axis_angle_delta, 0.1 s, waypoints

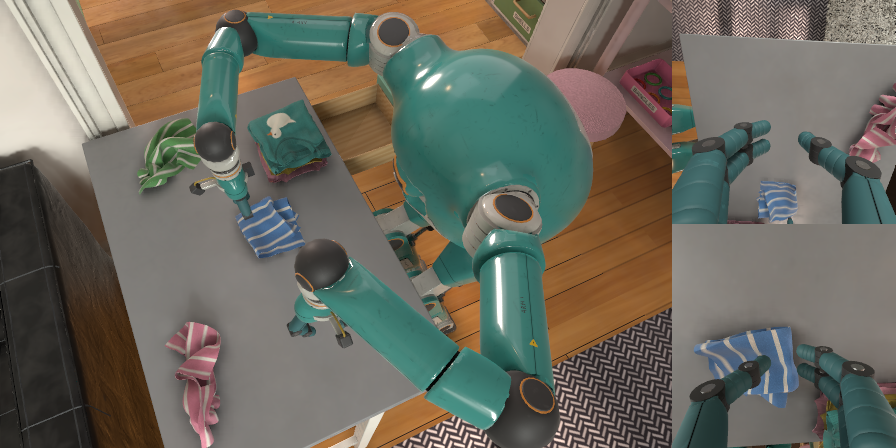R 488 -99 756, -10 -2 -99, 8 -100 2, 28, tips 0 -23 146, 12 22 147, -12 22 147. L 423 254 871, -1 1 -100, 100 8 -1, 30, tips 0 24 145, 12 -22 147, -12 -22 147. Base. Camera 516 537 1740, -18 -46 -87, -94 33 2

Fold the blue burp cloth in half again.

right position: 0.1 -0.1 -0.2; rotation: 0.64 -0.76 0.14 0.5; gripper: 2.7; thumb: 0.0 0.0 0.0; index: 0.0 0.0 0.0; middle: 0.0 0.0 0.0
left position: 0.0 0.0 0.0; gripper: 3.0; thumb: 0.0 0.0 0.0; index: 0.0 -0.1 0.0; middle: 0.0 -0.1 0.0
base: 0.0 0.0 0.0
